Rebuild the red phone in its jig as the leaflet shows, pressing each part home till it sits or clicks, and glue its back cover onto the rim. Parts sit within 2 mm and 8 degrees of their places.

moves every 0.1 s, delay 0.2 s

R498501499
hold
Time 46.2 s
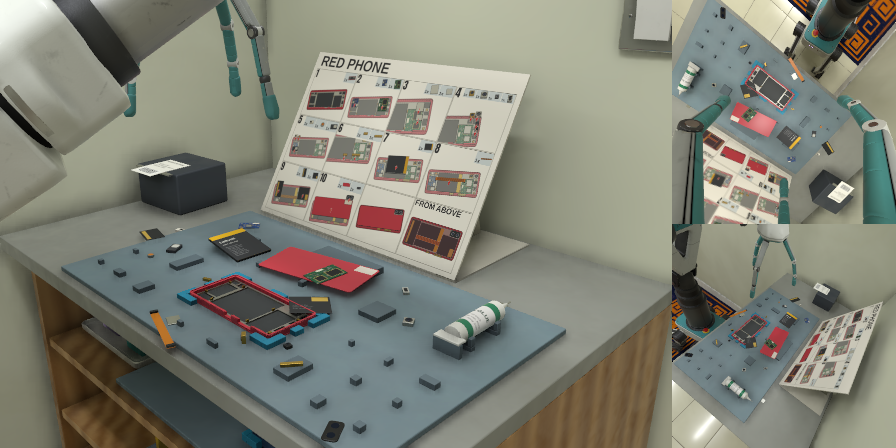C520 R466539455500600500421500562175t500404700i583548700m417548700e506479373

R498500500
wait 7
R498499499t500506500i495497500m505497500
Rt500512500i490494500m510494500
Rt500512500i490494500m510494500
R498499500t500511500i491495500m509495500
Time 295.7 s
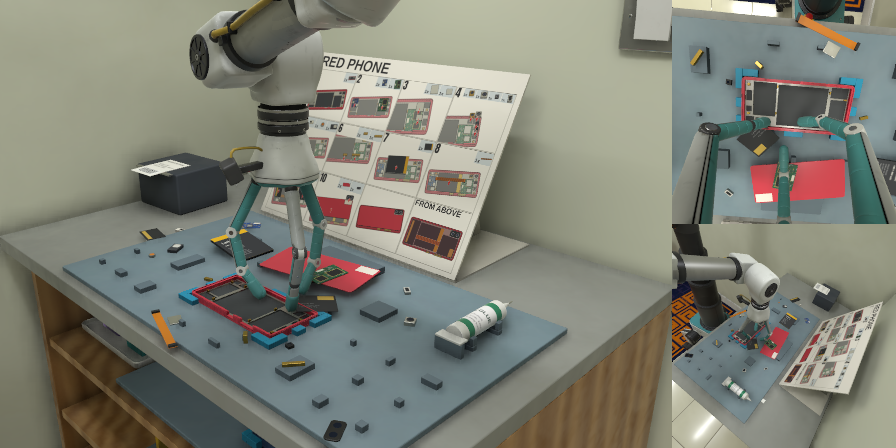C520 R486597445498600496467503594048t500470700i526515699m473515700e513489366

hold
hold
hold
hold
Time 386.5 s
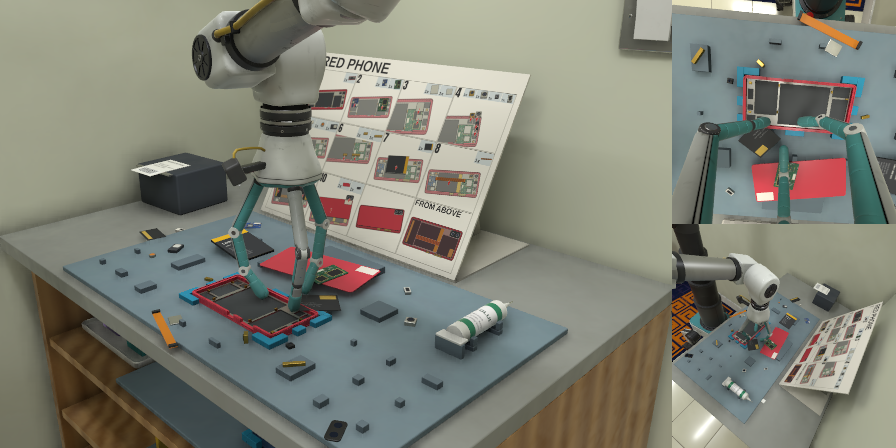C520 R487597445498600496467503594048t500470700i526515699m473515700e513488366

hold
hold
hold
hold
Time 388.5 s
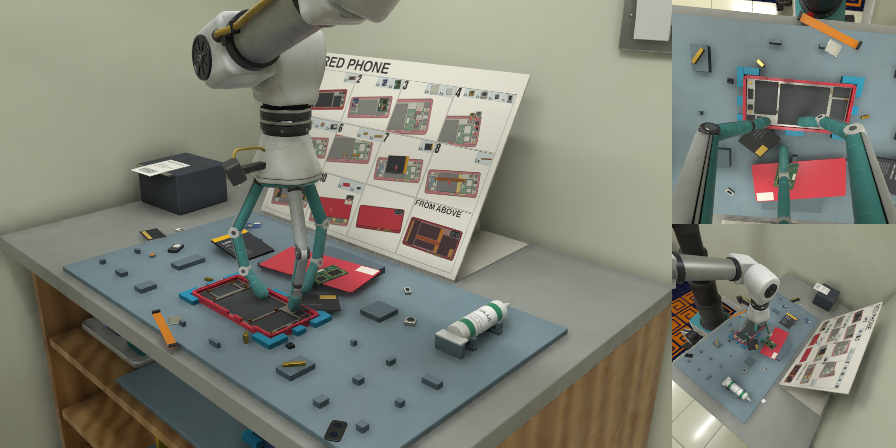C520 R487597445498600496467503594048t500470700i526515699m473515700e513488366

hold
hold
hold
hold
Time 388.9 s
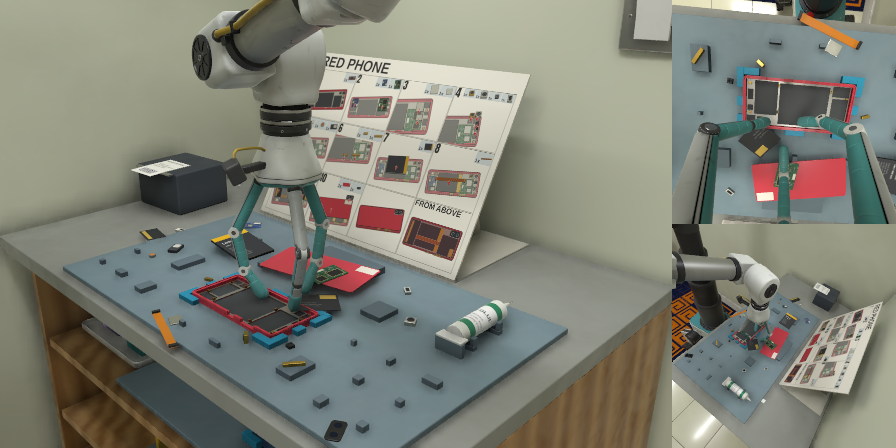C520 R487597445498600496467503594048t500470700i526515699m473515700e513488366

hold
hold
hold
hold
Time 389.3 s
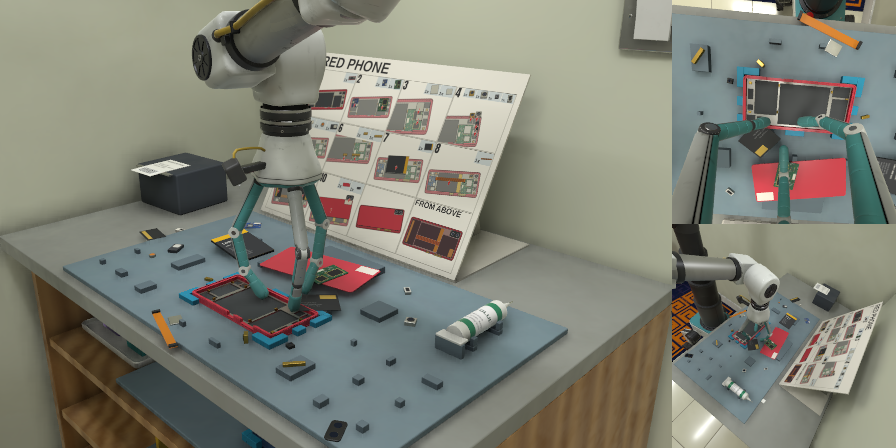C520 R487597445498600496467503594048t500470700i526515699m473515700e513488366

hold
hold
hold
hold
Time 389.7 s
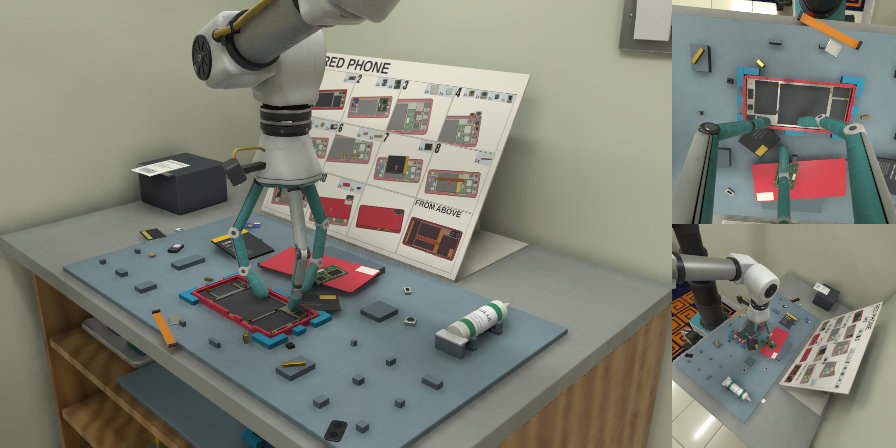C520 R487597445498600496467503594048t500470700i526515699m473515700e513488366

hold
hold
hold
hold
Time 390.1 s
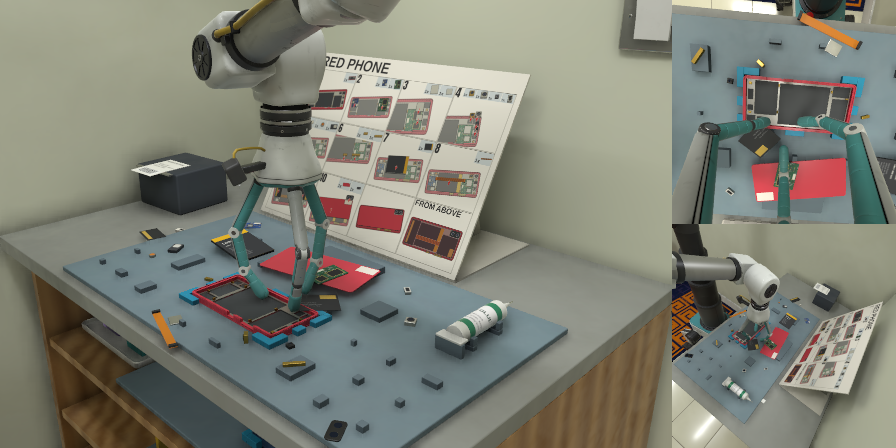C520 R487597445498600496467503594048t500470700i526515699m473515700e513488366

hold
hold
hold
hold
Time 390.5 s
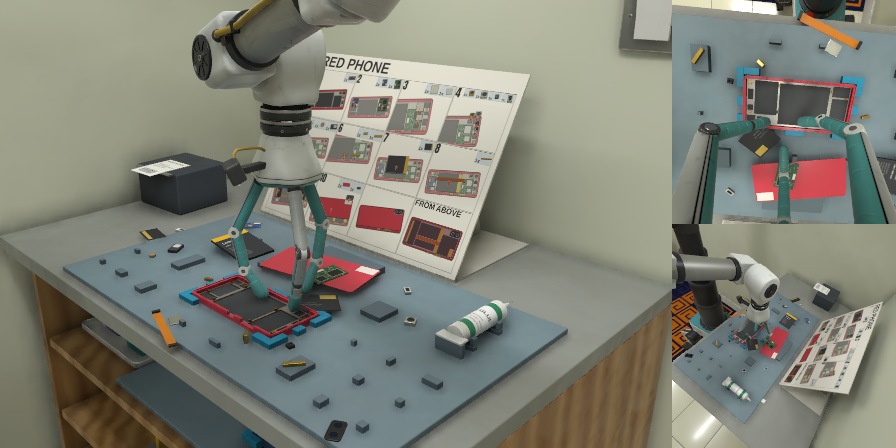C520 R487597445498600496467503594048t500470700i526515699m473515700e513488366

hold
hold
hold
hold
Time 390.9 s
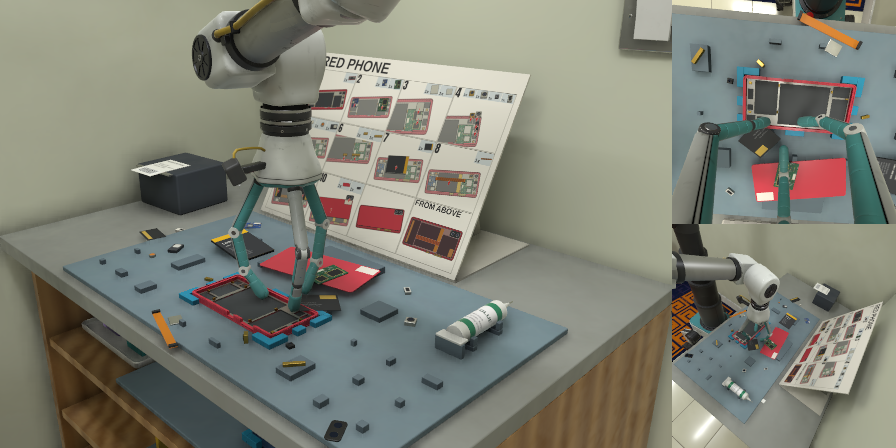C520 R487597445498600496467503594048t500470700i526515699m473515700e513488366

hold
Rt500492502
hold
hold
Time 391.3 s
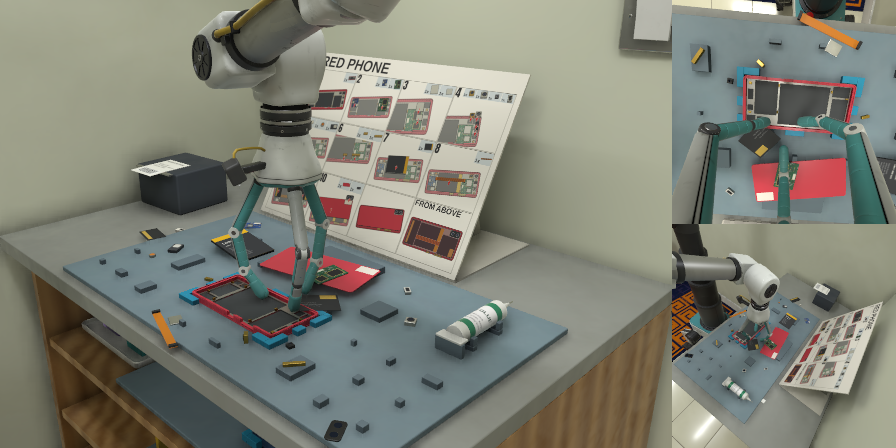C520 R487597445498600496467503594048t500470700i526515699m473515700e513488366

hold
hold
hold
hold
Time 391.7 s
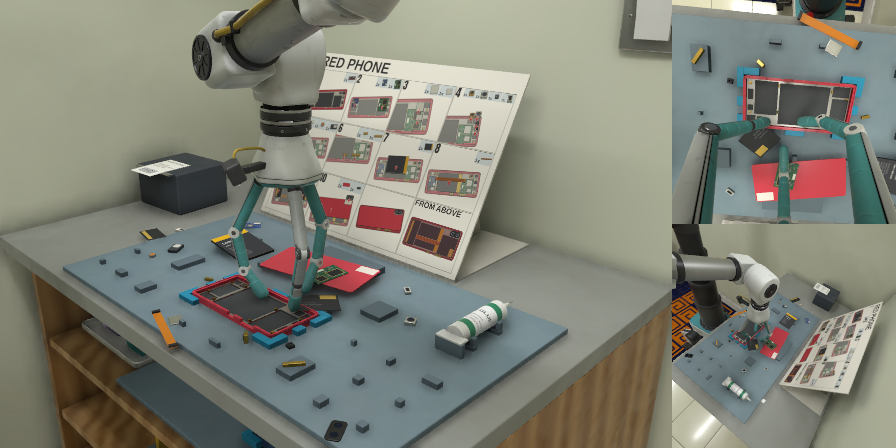C520 R487597445498600496467503594048t500470699i526515699m473515700e513488366

hold
hold
hold
hold
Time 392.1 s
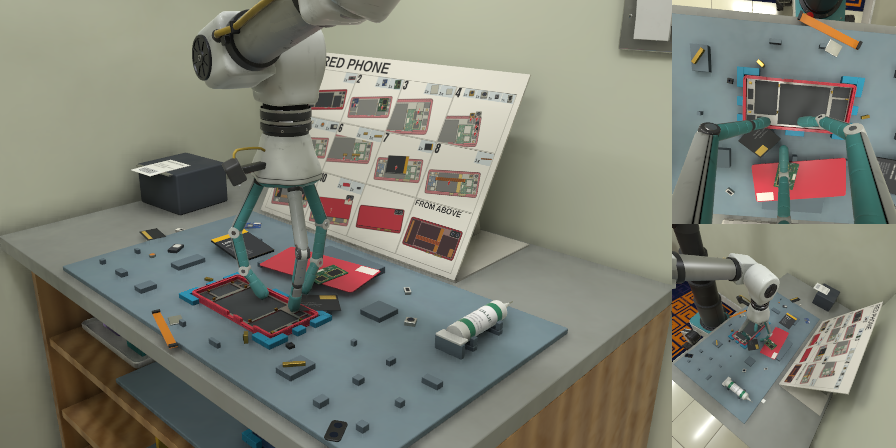C520 R487597445498600496467503594048t500470699i526515699m473515700e513488366

hold
hold
hold
hold
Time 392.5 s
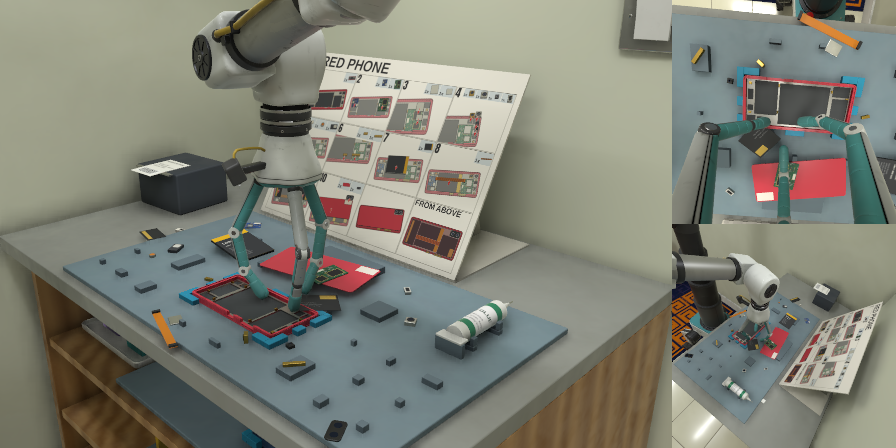C520 R487597445498600496467503594048t500470699i526515699m473515700e513488366

hold
hold
hold
hold
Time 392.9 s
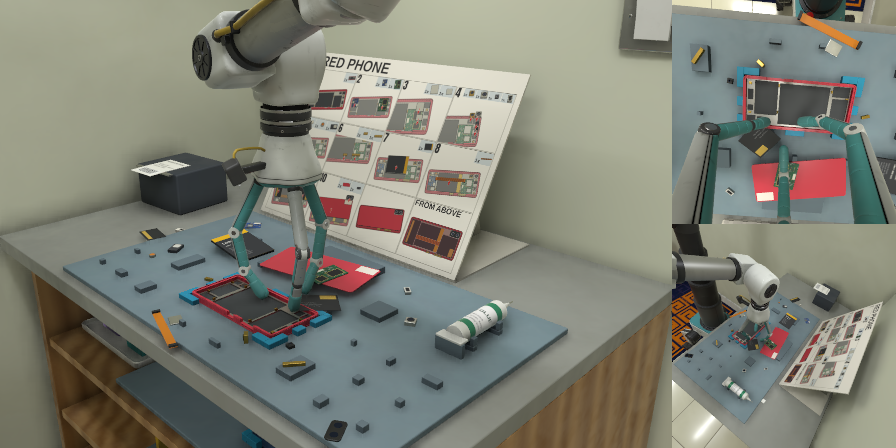C520 R487597445498600496467503594048t500470699i526515699m473515700e513488366

hold
hold
hold
hold
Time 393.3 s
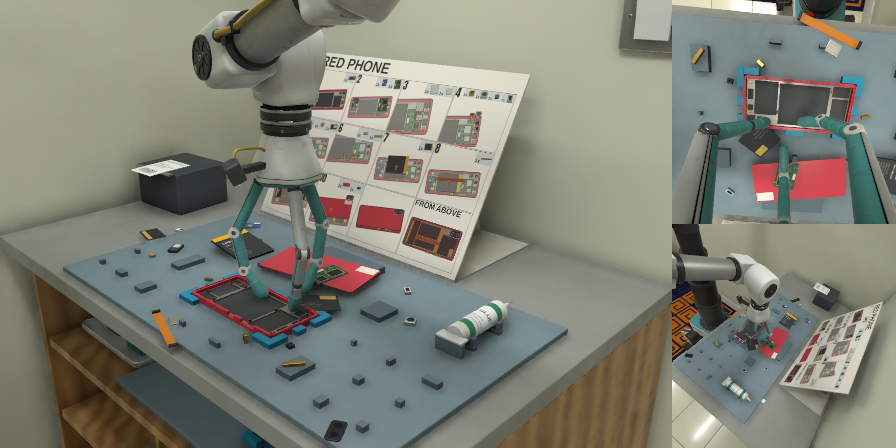C520 R487597445498600496467503594048t500470699i526515699m473515700e513488366

hold
hold
hold
hold
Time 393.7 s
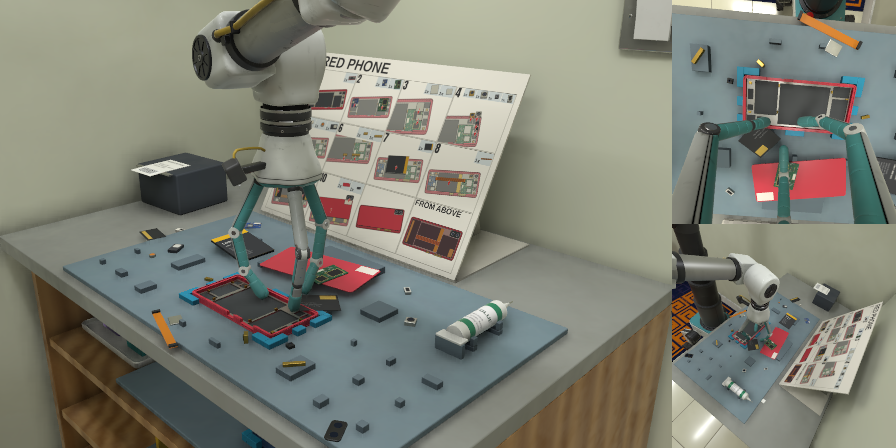C520 R487597445498600496467503594048t500470699i526515699m473515700e513488366

hold
hold
hold
hold
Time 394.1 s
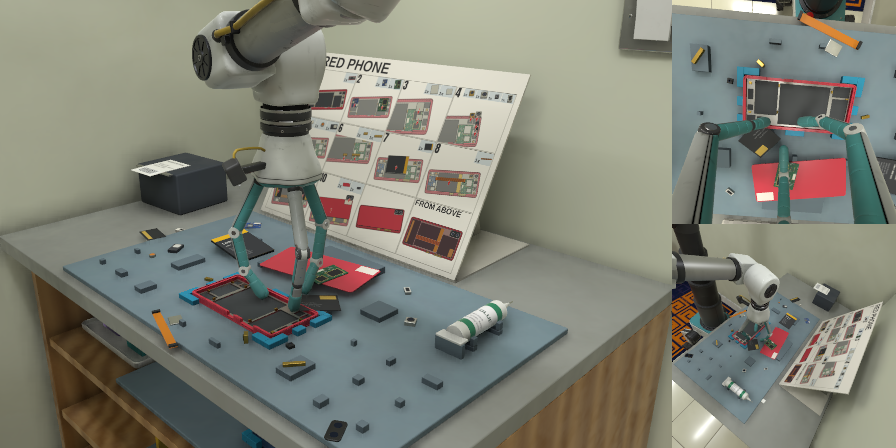C520 R487597445498600496467503594048t500470699i526515699m473515700e513488366

hold
hold
hold
hold
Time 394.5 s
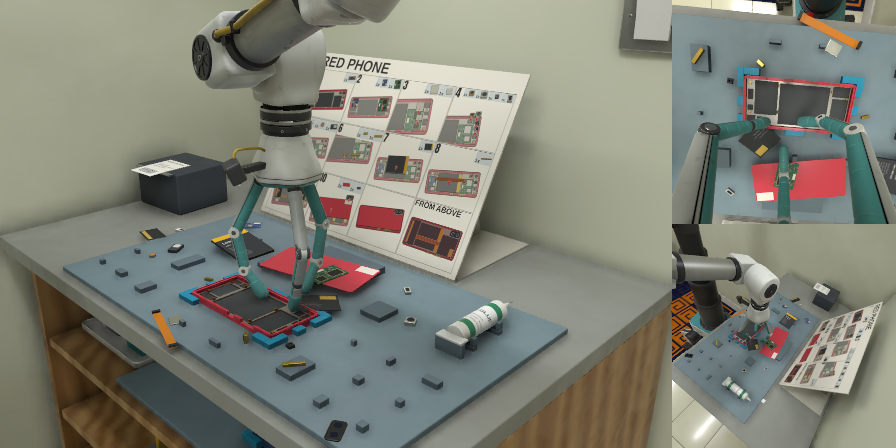C520 R487597445498600496467503594048t500470699i526515699m473515700e513488366

hold
hold
hold
hold
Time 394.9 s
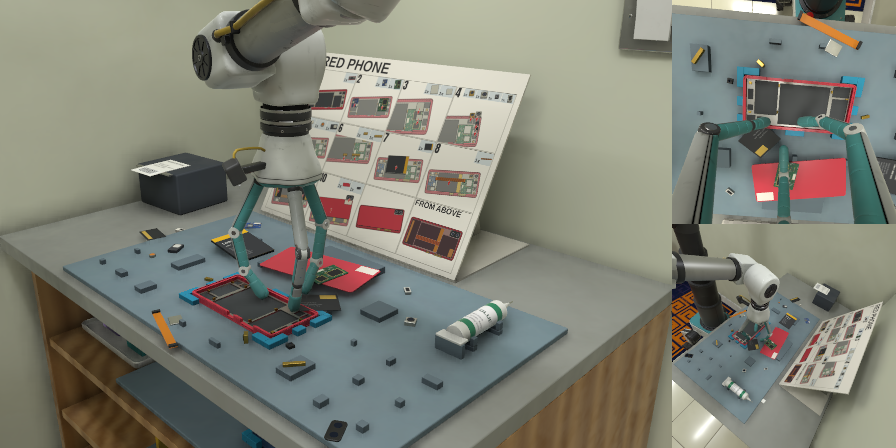C520 R487597445498600496467503594048t500470699i526515699m473515700e513488366

hold
hold
hold
hold
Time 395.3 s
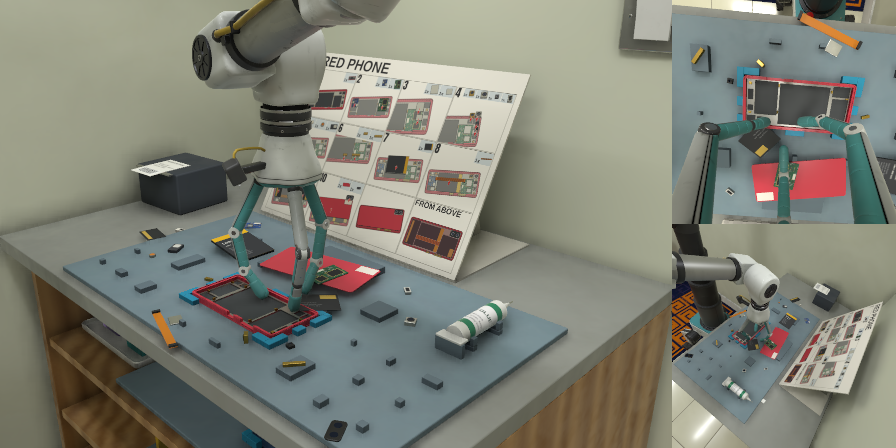C520 R487597445498600496467503594048t500470699i526515699m473515700e513488366

hold
hold
hold
hold
